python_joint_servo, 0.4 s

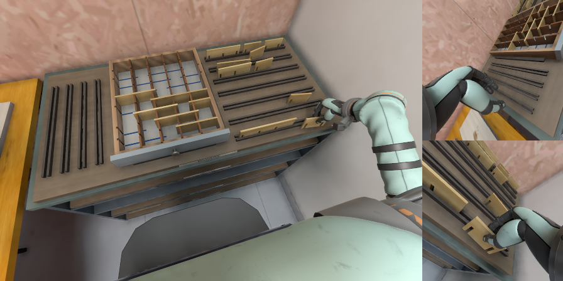R joints -12 39 27 116 71 -85 23, 354 -481 68, -1 0 -100, 100 -7 -1, 1, tips 14 33 104, 19 46 106, 4 46 105. L joints 34 119 -45 123 119 -29 0, 403 389 228, 0 0 -100, -90 43 0, 25, tips 13 -20 104, 18 -58 105, 3 -58 105. Torso joints 243. Base. Camera 122 -19 588, 42 -15 -89, -27 -96 3
right.servo_j([-0.211, 0.672, 0.468, 2.029, 1.243, -1.486, 0.404])
right.gripper.move(0.001)
right.move_thumb(0.014, 0.033, 0.104)
right.move_index(0.019, 0.046, 0.106)
right.move_middle(0.004, 0.046, 0.105)
left.servo_j([0.586, 2.072, -0.782, 2.149, 2.078, -0.511, -0.006])
left.gripper.move(0.025)
left.move_thumb(0.013, -0.020, 0.104)
left.move_index(0.018, -0.058, 0.105)
left.move_middle(0.003, -0.058, 0.105)
torso.move(0.243)
base.move(0.000, 0.000, 0.000)

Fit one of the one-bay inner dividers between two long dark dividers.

right.servo_j([-0.199, 0.794, 0.529, 2.115, 1.390, -1.626, 0.575])
right.gripper.move(0.000)
right.move_thumb(0.016, 0.050, 0.096)
right.move_index(0.017, 0.034, 0.101)
right.move_middle(0.004, 0.041, 0.103)
left.gripper.move(0.026)
